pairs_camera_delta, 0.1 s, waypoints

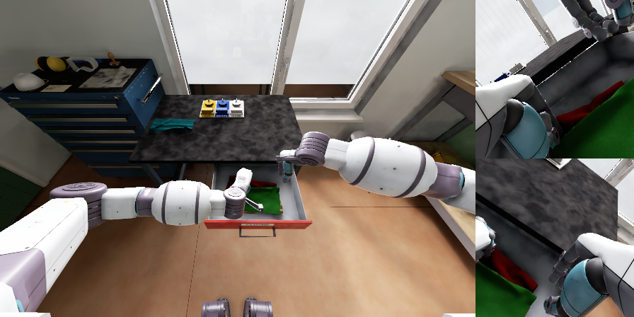R 207 76 708, 0 79 62, 0 -62 79, 24, tips 21 36 153, 30 80 154, 6 80 154. L 39 125 799, 6 33 94, -17 93 -32, 0, tips 30 -55 100, 26 -60 153, 8 -55 93. Base. Head 0 52. Camera 1418, 0 -62 -79

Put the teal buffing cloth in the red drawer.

R: position x=-1 y=+0 z=-1 rotation rx=+0.8 ry=+0.0 rz=+0.0 grip=+1 thumb thumb_x=+0 thumb_y=+0 thumb_z=+0 index index_x=+0 index_y=-1 index_z=+0 middle middle_x=+0 middle_y=+1 middle_z=+0 | L: position x=+4 y=-4 z=+3 rotation rx=+0.8 ry=+0.4 rz=-0.3 thumb thumb_x=+0 thumb_y=+0 thumb_z=+0 index index_x=+0 index_y=+0 index_z=+1 middle middle_x=+0 middle_y=+0 middle_z=+0 | base forward=+0 left=-1 turn_left=+0.0 | head pan=-0.9 tilt=-0.6
